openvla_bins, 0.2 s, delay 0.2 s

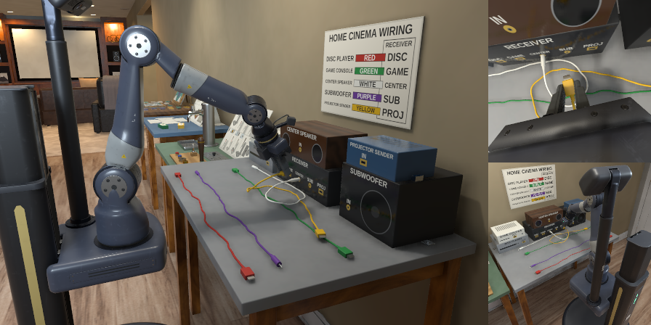R 124 25 1097, 43 76 49, 52 23 -82, 20. Base. Camera 420, -1 -96 -26

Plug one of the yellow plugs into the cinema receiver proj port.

142 143 126 129 136 131 1 128 128 128
